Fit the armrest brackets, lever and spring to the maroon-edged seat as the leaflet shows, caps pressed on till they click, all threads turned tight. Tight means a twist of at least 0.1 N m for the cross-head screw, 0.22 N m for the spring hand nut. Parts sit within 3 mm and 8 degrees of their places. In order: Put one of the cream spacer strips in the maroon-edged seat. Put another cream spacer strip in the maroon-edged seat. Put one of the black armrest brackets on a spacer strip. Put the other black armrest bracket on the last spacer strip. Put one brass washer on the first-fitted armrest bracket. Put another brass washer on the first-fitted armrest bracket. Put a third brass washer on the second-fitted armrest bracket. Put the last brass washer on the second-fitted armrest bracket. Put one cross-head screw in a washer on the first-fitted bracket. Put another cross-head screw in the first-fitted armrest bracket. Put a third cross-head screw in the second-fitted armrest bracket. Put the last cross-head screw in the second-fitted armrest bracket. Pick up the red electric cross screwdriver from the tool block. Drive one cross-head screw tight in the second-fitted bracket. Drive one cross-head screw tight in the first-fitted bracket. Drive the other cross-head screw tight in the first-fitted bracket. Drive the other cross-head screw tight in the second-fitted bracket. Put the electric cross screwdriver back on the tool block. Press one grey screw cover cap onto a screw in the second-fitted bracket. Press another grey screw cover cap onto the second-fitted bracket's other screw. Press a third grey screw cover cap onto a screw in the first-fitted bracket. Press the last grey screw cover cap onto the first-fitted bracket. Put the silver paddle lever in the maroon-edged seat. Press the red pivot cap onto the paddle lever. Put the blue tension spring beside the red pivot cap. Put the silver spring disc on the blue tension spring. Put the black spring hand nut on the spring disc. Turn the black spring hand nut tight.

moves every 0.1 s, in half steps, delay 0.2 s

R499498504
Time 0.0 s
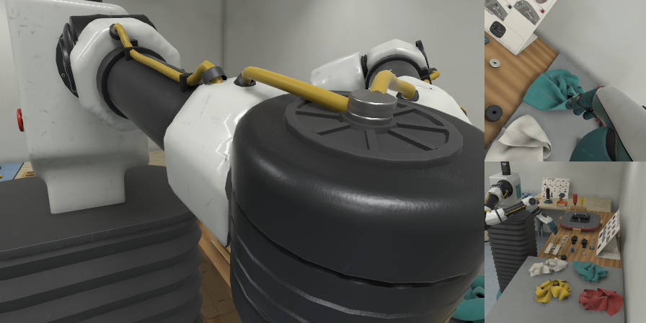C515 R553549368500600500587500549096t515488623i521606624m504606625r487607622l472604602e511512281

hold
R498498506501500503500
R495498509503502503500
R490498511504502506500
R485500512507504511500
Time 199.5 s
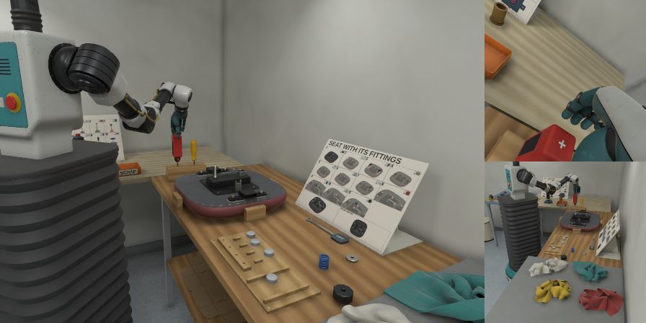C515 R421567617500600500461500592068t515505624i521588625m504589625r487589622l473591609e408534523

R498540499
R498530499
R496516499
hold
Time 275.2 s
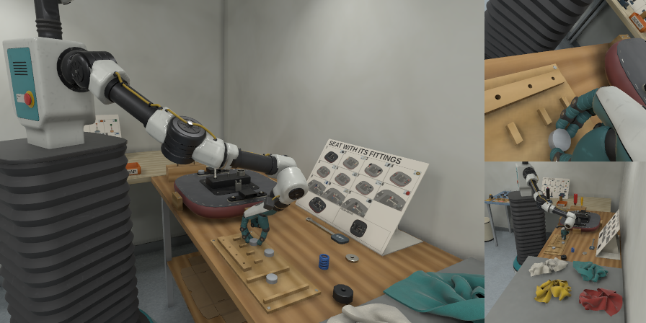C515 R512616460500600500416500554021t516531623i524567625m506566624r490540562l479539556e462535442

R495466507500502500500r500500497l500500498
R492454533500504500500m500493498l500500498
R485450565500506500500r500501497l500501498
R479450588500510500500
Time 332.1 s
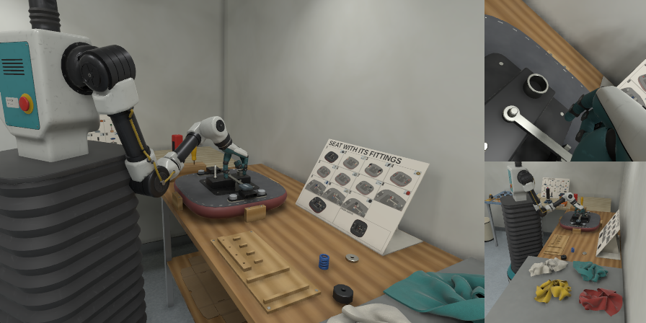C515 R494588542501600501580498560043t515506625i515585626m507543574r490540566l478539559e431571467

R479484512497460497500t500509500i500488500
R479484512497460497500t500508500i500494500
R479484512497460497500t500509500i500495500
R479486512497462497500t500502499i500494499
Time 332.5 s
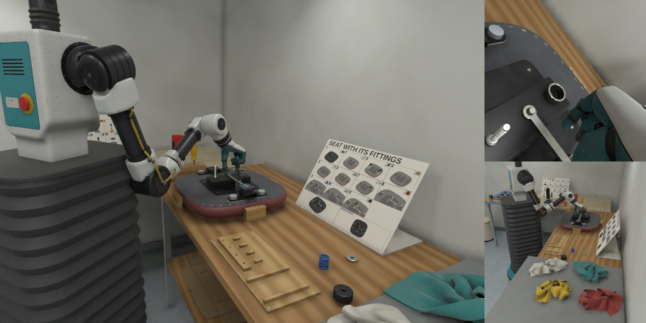C515 R491585544504600499561498579025t515518625i515571626m507543574r490540566l478539559e432571467

R479484512498462495500t500504499i500498499
R478484513499460496500
R479484512499460496500i500502500
R479484512499460496500
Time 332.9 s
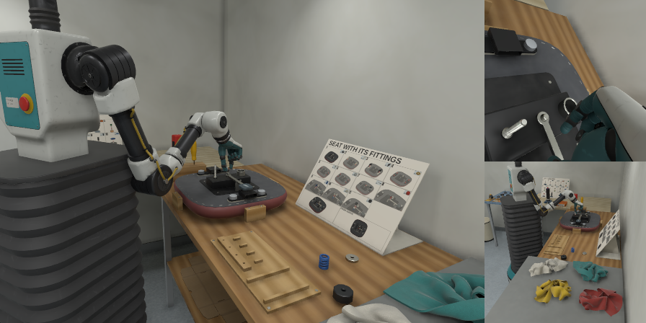C515 R487583547507600499537498593018t515523624i515568625m507543574r490540566l478539559e434571468

R479484512499462496500
R477486511499462496500
R477486511499462496500
R479484512499462496500
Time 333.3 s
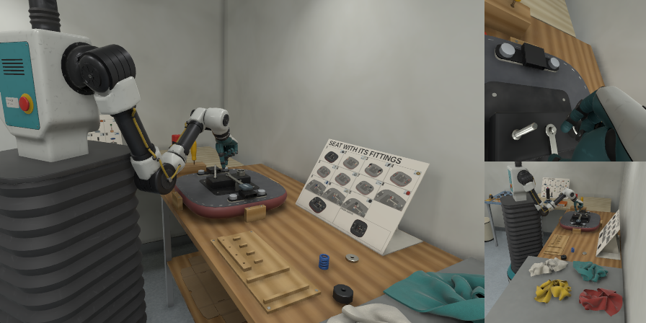C515 R483580549511599501510498600017t515524624i515569625m507543574r490540566l478539559e436570469

R479484512499462496500
R479486512499460496500
R479486512501460496500
R480484510501462496500
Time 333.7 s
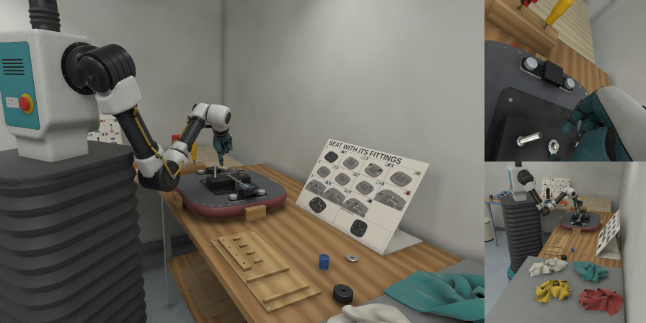C515 R479578552514599503482499598017t515524624i515569625m507543574r490540566l478539559e439568471

R480486510501462496500
R479488512501462496500
R479490512501462496500
R478494509503462497500
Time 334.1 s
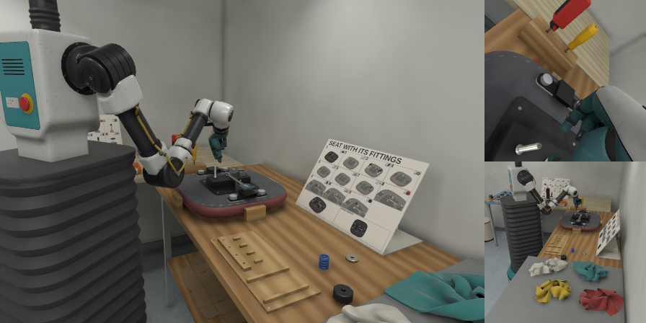C515 R475576554515598508456499590017t515524624i515569625m507543574r490540566l478539559e442566474

R480496510504460495500
R480498510503460497500
R480498510503460497500
R480498510503462497500
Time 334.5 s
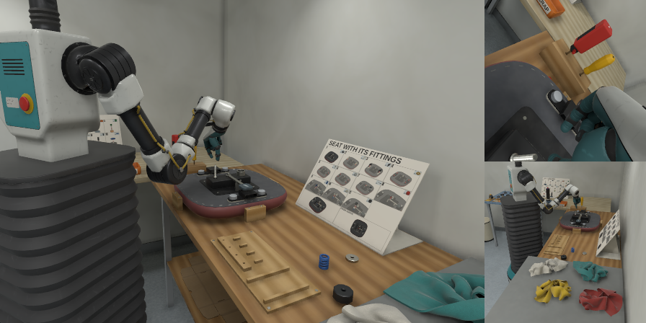C515 R472575557515598515433499574017t515524624i515569625m507543574r490540566l478539559e443564477

R480500510503464497500
R481498510505464498500
R485498507503472499500
R490498503503482499500
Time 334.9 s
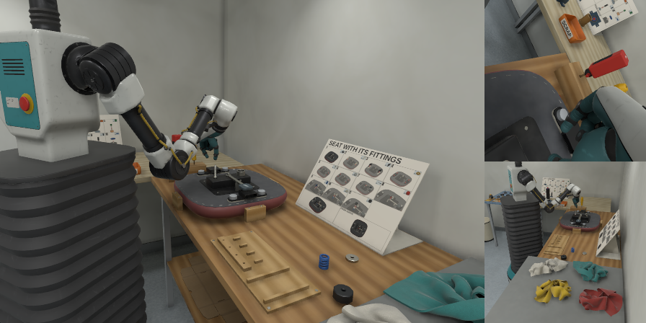C515 R468576559512597521415499553017t515524624i515569625m507543574r490540566l478539559e444562481

R493498502
R496498499500498500500
hold
hold
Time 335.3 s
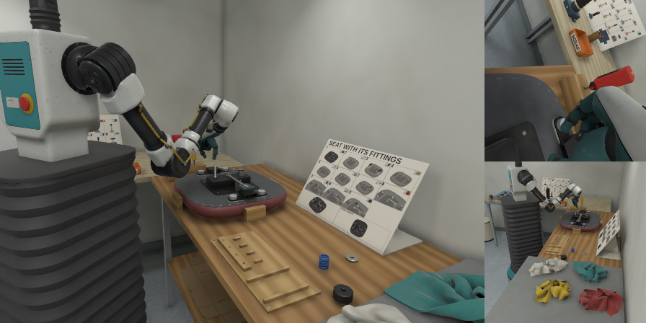C515 R467576560511597523411499546017t515524624i515569625m507543574r490540566l478539559e445561482

hold
B503499505
B510497518
B519494535
B527492550
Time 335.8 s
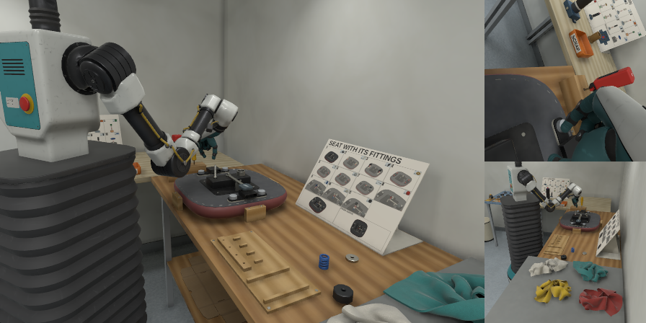C515 R465575563511597523410499544017t515524624i515569625m507543574r490540566l478539559e446561485

B533491559
B534490560
B529491553
B522493541
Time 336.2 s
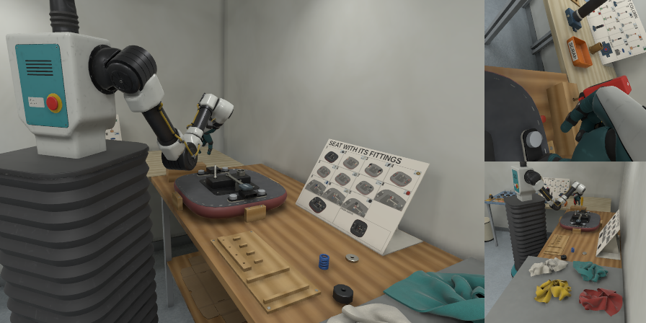C515 R457576587506597524404499529017t515524624i515569625m507543574r490540566l478539559e449561506

B512497523
hold
hold
hold
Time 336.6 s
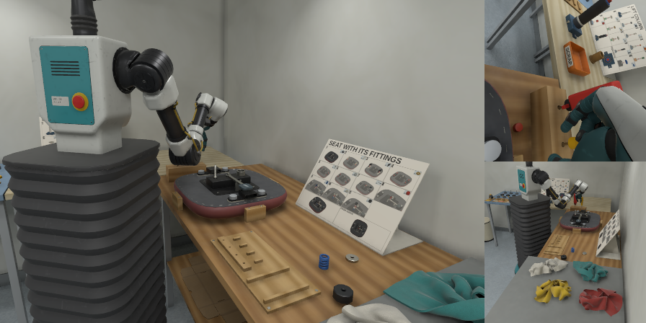C515 R449576598505597525402499521017t515524624i515569625m507543574r490540566l478539559e449561516

hold
hold
hold
hold
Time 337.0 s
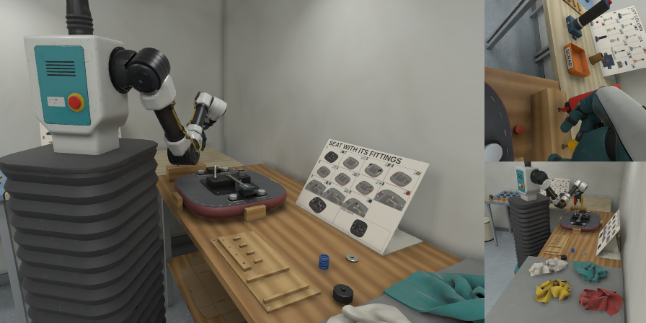C515 R450576598505597525402499521017t515524624i515569625m507543574r490540566l478539559e449561516

hold
hold
hold
hold
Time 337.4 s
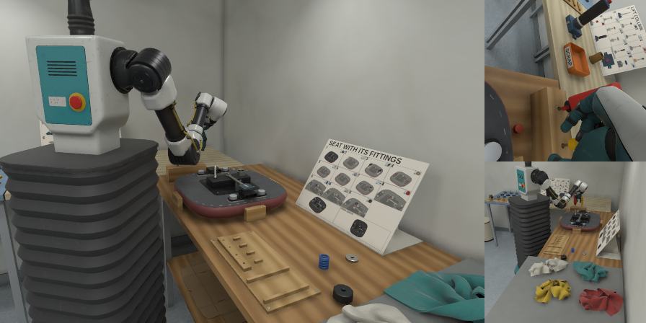C515 R450576598505597525402499521017t515524624i515569625m507543574r490540566l478539559e449561516

R496502501500496500500
R494510500503490499500
R489524500503480499500
R485534501504470499500
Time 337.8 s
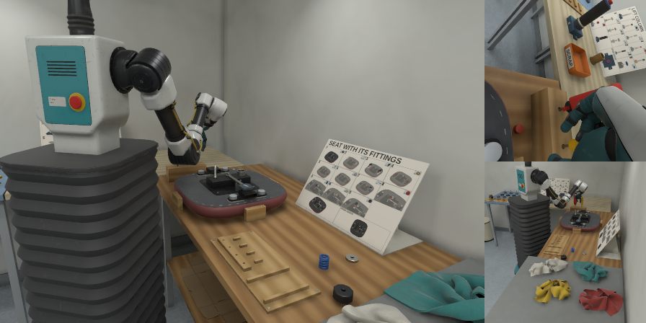C515 R449577598504597525402499518017t515524624i515569625m507543574r490540566l478539559e449561516

R482540502504466499500
R482542504504464499500
R482544504504464499500
R482544504506464500500
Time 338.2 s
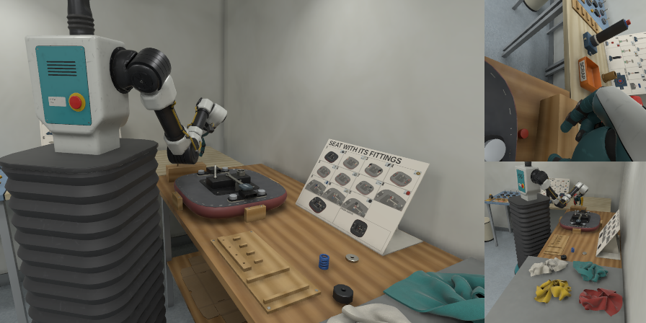C515 R446585599498596528400499496017t515524624i515569625m507543574r490540566l478539559e447560518

R482546502506464500500
R482544504506464500500
R483540505504464501500
R486538503504468501500
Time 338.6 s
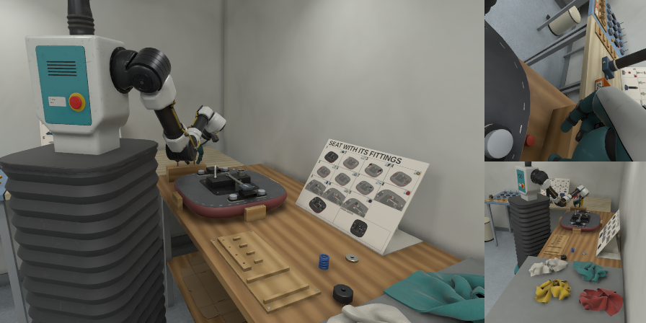C515 R442595600490595531405500470017t515524624i515569625m507543574r490540566l478539559e445557522

R489528502504476501500
R489518500503484499500
R494506500503492499500
hold
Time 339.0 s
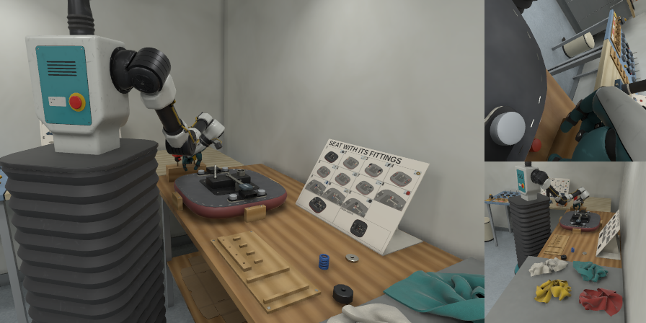C515 R440602601484594530412500453017t515524624i515569625m507543574r490540566l478539559e444554526

R499496497500500500500
R499496497
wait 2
R495510502
R490526505
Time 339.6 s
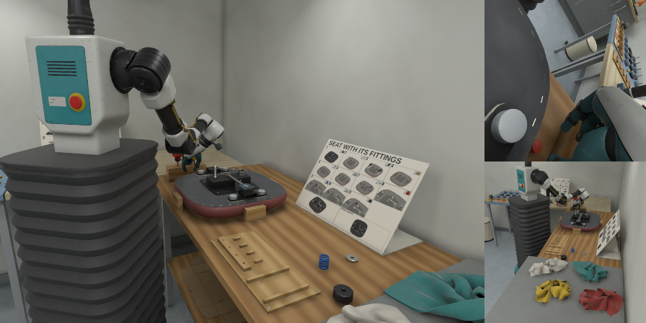C515 R440602601483594530412500452017t515524624i515569625m507543574r490540566l478539559e444554527

R485540505
R485546507
R488544509
R493536508
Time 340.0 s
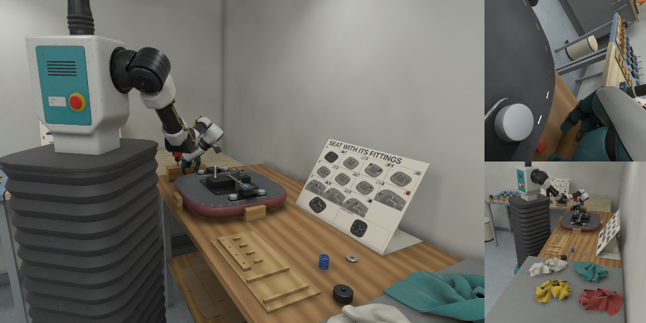C515 R438609602483594530412500452017t515524624i515569625m507543574r490540566l478539559e443552529

R494528504
R496520501
R496512499
R498502499
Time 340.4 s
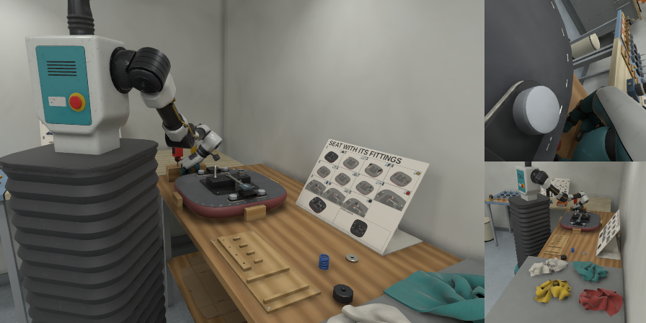C515 R437617604483594530412500452017t515524624i515569625m507543574r490540566l478539559e443548532

Rt500502500i500498500
Rt501506499i501494499m500500498r500500498l501500498
Rt501511498i501489498m500500497r500500497
Rt501514497i502486497m500500497r500500497l501500497
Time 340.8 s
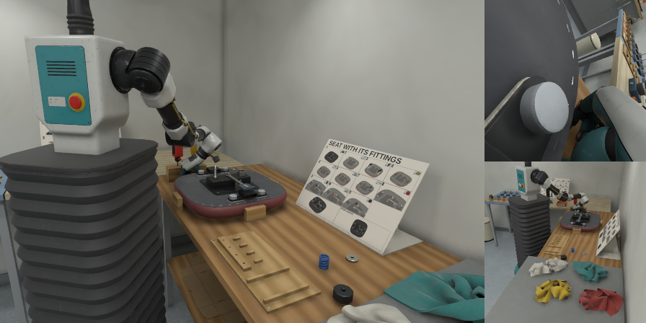C515 R437617604484594530412500452016t515525624i515569625m507543574r490540566l478539559e443547533

Rt501513497i502487497m500500497r500500497
R499496496t501512497i501488497m500500497r500500497l501500498
R499492496i501487496m500500497r500500497l501500498
R499484496t502513496i502487496m500500497r500500497l500500498
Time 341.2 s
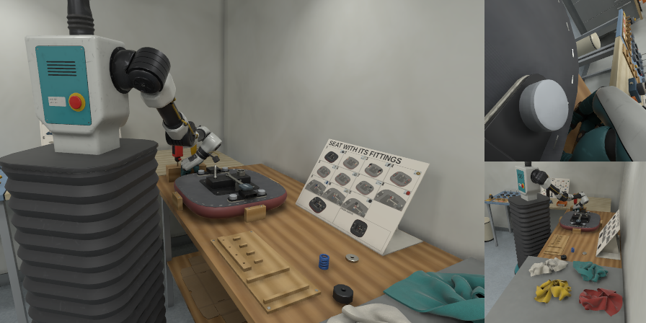C515 R437618604483594530412500452005t515533623i516562624m507543570r490540562l479539556e443548533

R499474496t502514496i502487496m500500497l500500498
R501464492m500500497r500501497l500501498
R502458490
R502450488t501514496i502486496m500501498l500501499
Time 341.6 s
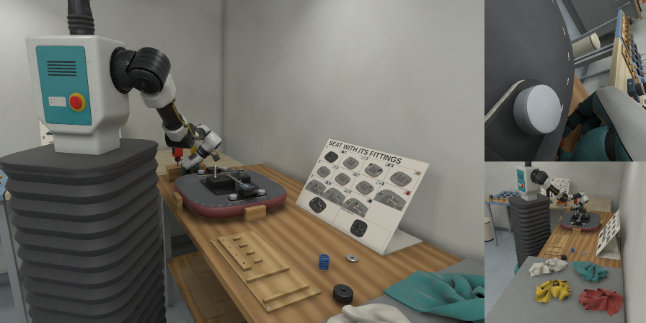C515 R437614603484594530412500452004t515533623i516561624m507543566r490540559l479539553e443550530

R502444488
R507446488500502500500i503485495m500501499r500501499l500501499
R512458485500504500500
R523462477500512500500
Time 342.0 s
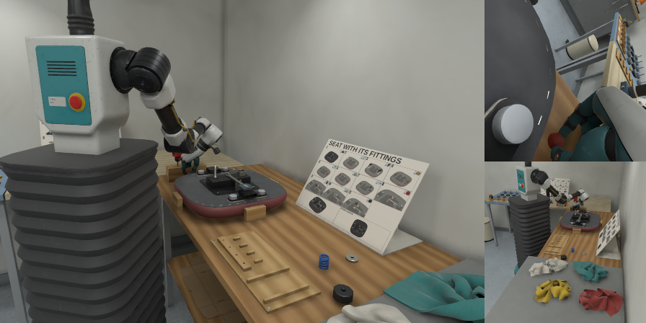C515 R438604601484594530412500452004t515534624i515561625m507544563r490541557l478541552e443554526

R541456462498520499500t501515495r499502499
R559452449500528500500
R569458440500532500500
R572468435499536502500
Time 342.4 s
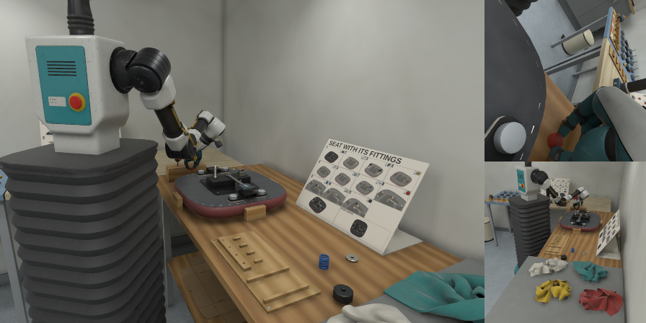C515 R445596596488594532408501462004t515534624i517561625m507545563r490543556l478541551e449560517

R574474435499536502500
R576478436500538500500
R577480434500538500500
R575480433499536502500
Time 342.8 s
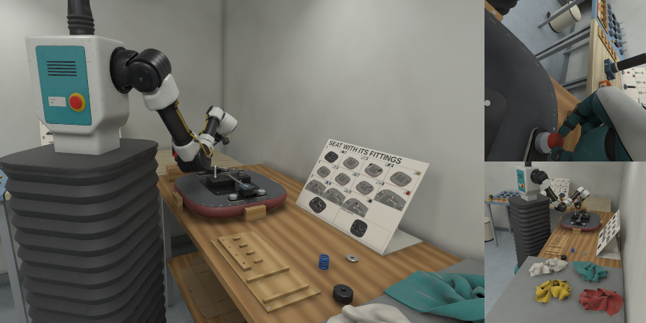C515 R460590583496594534401500486004t515534624i517561625m507545563r490543556l478541551e467565498

R575480433499536502500
R572480437500536500500t503515495
R569482440500534500500
R556484450502528501500
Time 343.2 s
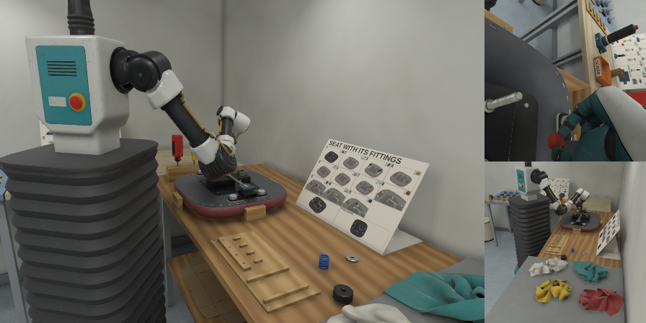C515 R477587569504594534401500513004t515534624i517561625m507545563r490543556l478541551e490555474

R541486464502520501500
R524490481500512500500
R509494493500506500500
R500498500
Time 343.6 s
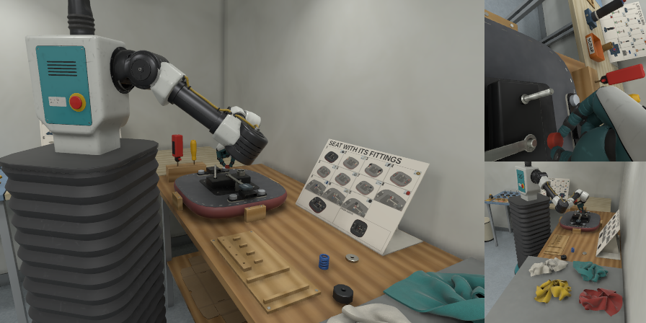C515 R488584559510594533405500530004t516534624i517561625m507545563r490543556l478541551e506536460

hold
hold
hold
hold
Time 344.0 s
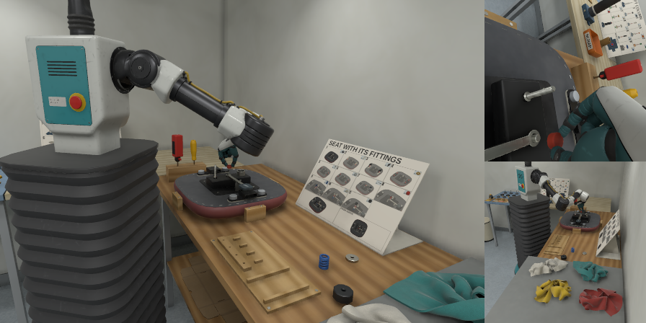C515 R488584559511594533405500532004t516534624i517561625m507545563r490543556l478541551e506534459

R497508497
R495516492
R495524492
R496522494
R496518501
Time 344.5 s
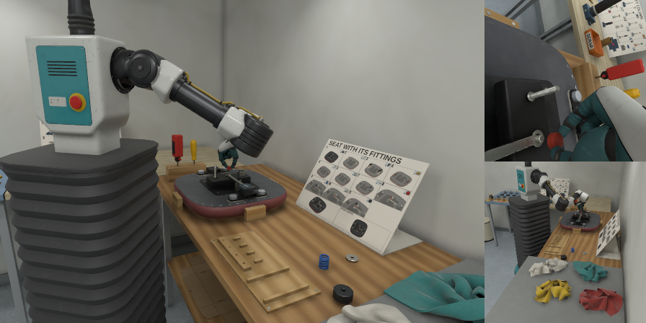C515 R488586558511594533405500532004t516534624i517561625m507545563r490543556l478541551e506536458

R494508504
R495504507
R496504505t503514496
R497508501t501506498i500494498
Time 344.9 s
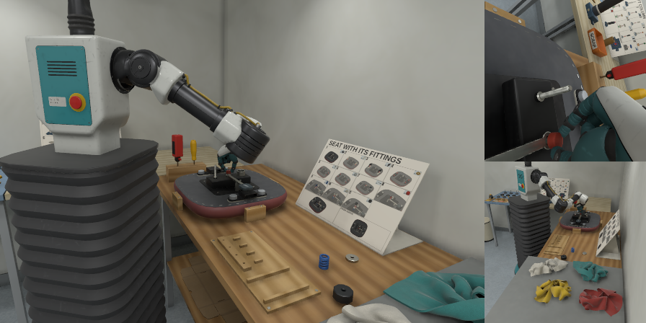C515 R487589558511594533405500532000t515539622i517555623m507545563r490543556l478541551e503540459

R499510497t502507498i501493498
R501510498
Rt503507498
hold
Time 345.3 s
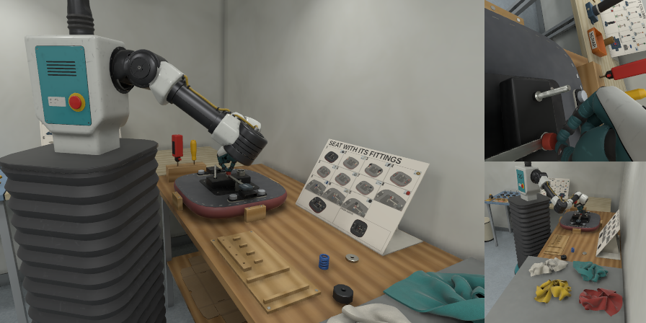C515 R487589559511594533405500532000t514541622i517552622m507545563r490543556l478541551e502541459

hold
hold
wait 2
R501506498
R503504499
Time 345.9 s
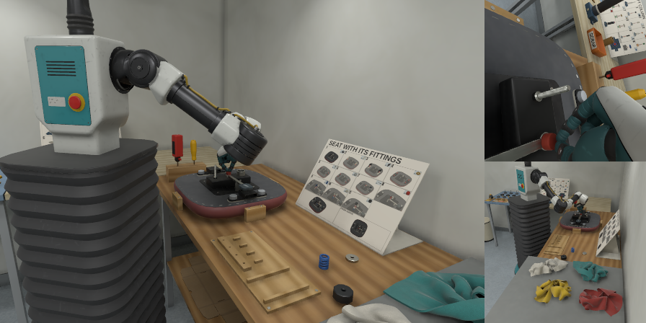C515 R487589559511594533405500531000t514542622i518552623m507545563r490543556l478541551e502541459

hold
R499500497
R497500497
R498500499
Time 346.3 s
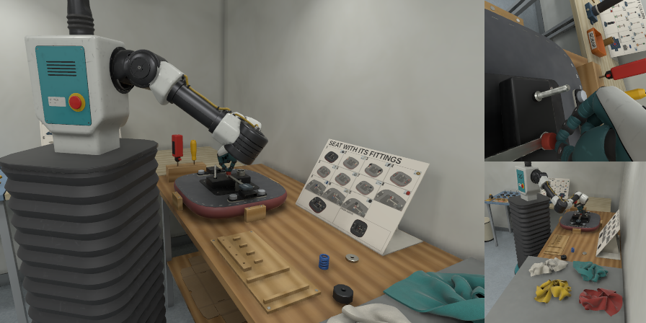C515 R487589559510594533405499532000t514542622i518553623m507545563r490543556l478541551e503540459

R497498501
hold
R498500499
R498502499t501498503i498508503m499499511r500497510l501498508
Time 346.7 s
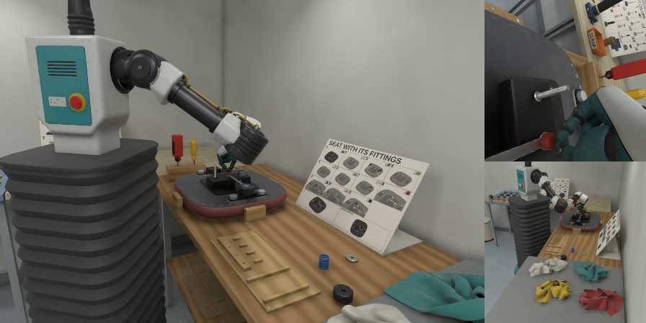C515 R487589559511594533405500532000t514542622i518552623m507545563r490543556l478541551e503540459

R498504499
Rt501499502i498507502
R497502503i499499500
R499498504t502506498i501490497m500500499r500500499l500500499
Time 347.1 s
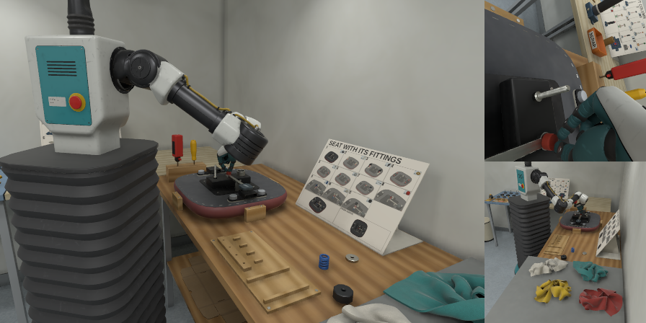C515 R487589559511594533405500532000t514541624i516560626m506543573r490540565l479539559e503540459

R497498501t503512495i503485495m500500497r500500497l500500497
Rt503515494i503485494m500500497
Rt502508497i501492497m500500497r500500497l501501497
Rt502504499i500495499m500500497r500500497
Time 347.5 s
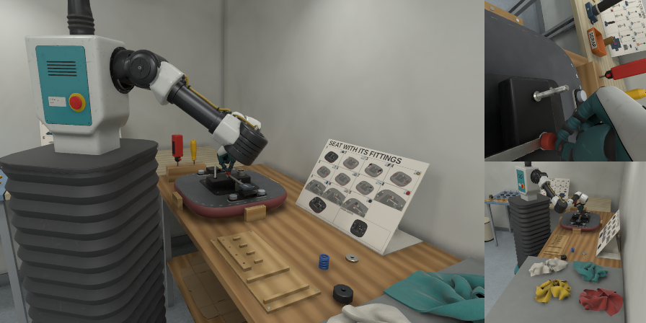C515 R487589559511594533405500532000t514544623i517554624m506544571r490540563l478539557e502541459

Rt502503499i500497499m500500497r500501498l500501498
hold
R500494500t502504499i501496499l500500501
R498484499t502500500i500499500m500500506r500500506l501498505
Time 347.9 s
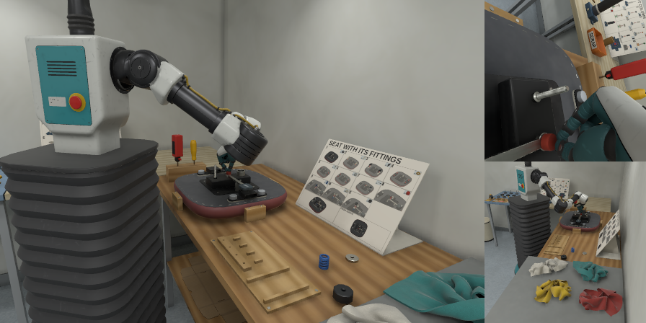C515 R487589559511594533405500532000t514544623i516555625m506544568r490541560l478541554e502541459

R503474503t502504499i501495499m500500504r500500504l501499504
R509470510t502506498i501494498m500500501r500500501l501500500
R511476510t501507497i501493497m500500497r500500497
Rt501508497i501492497m500500497l500500498
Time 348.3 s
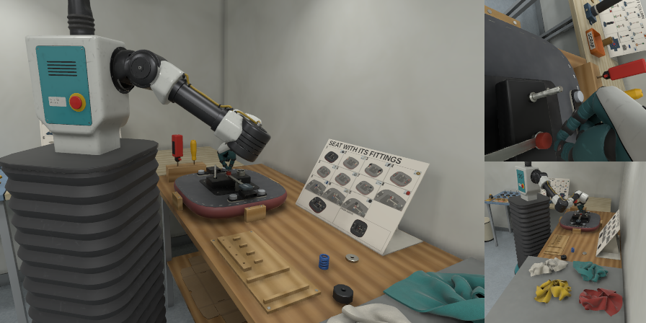C515 R488585559511594533405500532000t515543623i517554625m506544572r490541564l479539558e505537460

Rt501509497i501491497m500500497r500500497l500500498
Rt502510496i502490496m500500497r500500497l500500498
R498498499498500499500t502511496i502489496r500501498l500501498
R496498499495500502500t502506498i501495498m500500497r500501497l500501498
R496500501490500503500t501500500i499500500m500501498r500501498l500501498
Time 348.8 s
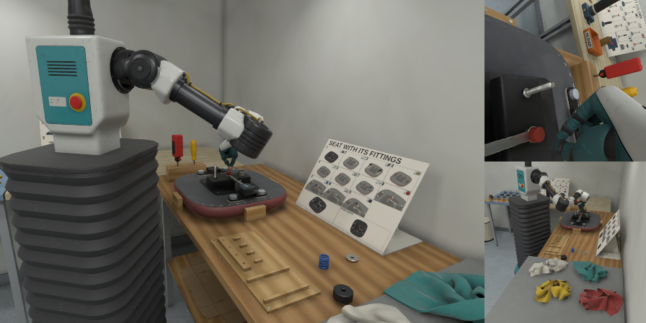C515 R489584560511594532405500532000t514544623i517553625m506544567r490541560l479540554e506536460

R496500501486500503500m500501500r500501499l500500499
R496500499483500505500m500500502r500500501l500500501
R496500499481500506500r500500502
R494502498483500507500l501500502
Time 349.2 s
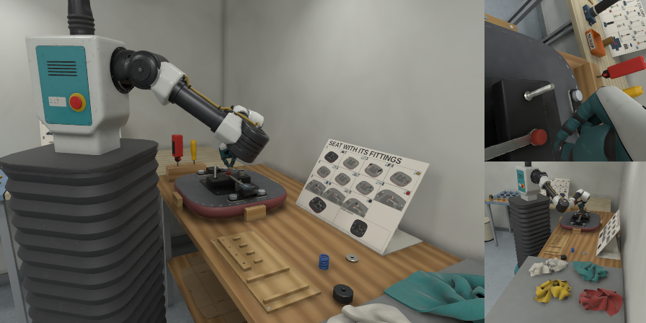C515 R489585559508597524405500532000t515542624i516555625m506544566r490542558l478541553e503541464

R494502498483500505500m500500501
R495502496483500505500t501502499
R494500498483500505500
R494500498483500505500t501503500i500498499
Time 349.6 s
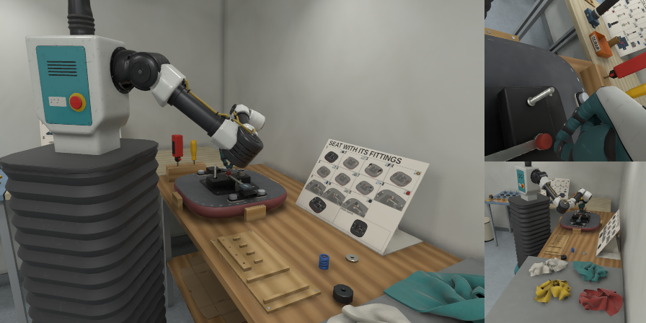C515 R488586558504599512405500532000t515542623i516555625m506544567r490542560l479541555e499546470

R496502499483500505500
R496506499486500503500
R496512499
R496516499i501497499
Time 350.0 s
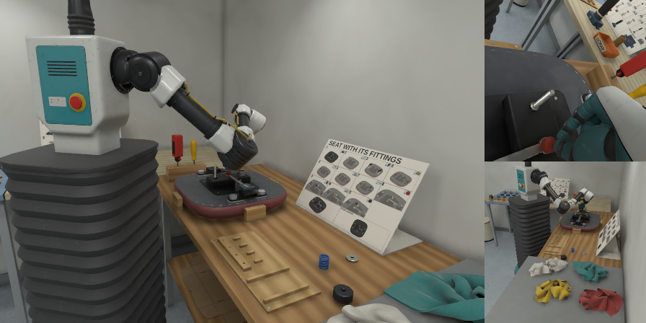C515 R487587558500600501405500532000t515543624i516555625m506544568r490542560l479541555e496550476

R496516499
R496518499t502512495i502488495m500500501r500500501l500499501
R498524499t503523489i504476489m500499500r499500500l500499500
R498526499t505530483i506470483m500500498r500501498l500500498
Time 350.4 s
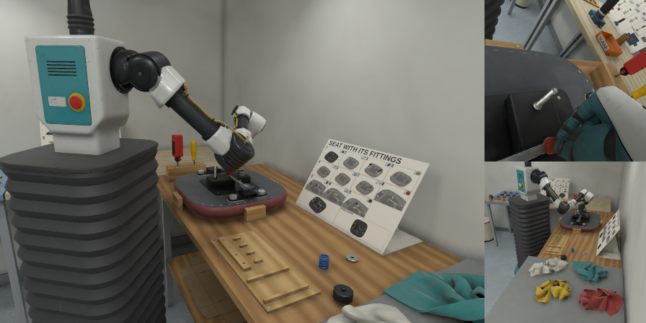C515 R487588557501600501405500532000t514544624i517554625m506544568r490541560l479540555e494551477

R498526499497500501500t505531483m500500497
R498526499i506470482m500500497r500501497l501501498
Rm500500497l500501498
Rt506528484m500501498r500501498
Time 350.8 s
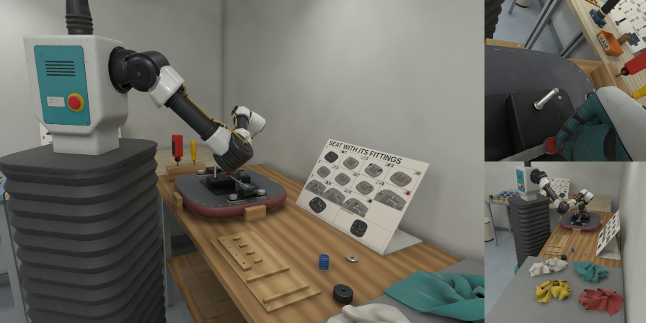C515 R487589557501600501405501531000t513546622i517554625m506544565r490542558l479541553e494552477

Rm500501498
R498512499
R498496499
R498478499
R498464499
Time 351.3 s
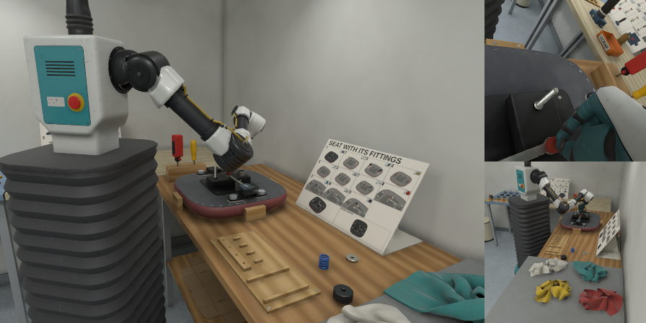C515 R487589557501600500405500531000t513546622i517554625m506545563r490543556l478541551e494551477

R498466499
hold
hold
hold
